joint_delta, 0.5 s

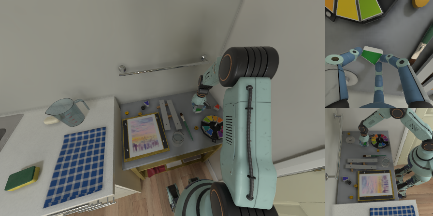R joints 19 38 94 4 40 -95, 491 -179 44, 0 0 -100, 29 96 0, 33, tips 0 -51 147, 10 6 146, -11 6 146. Torso joints 275. Base. Camera 47 191 700, 61 -16 -78, -25 -97 0

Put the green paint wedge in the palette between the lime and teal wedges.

R547382680543441520485t500506499i500498499m500498499
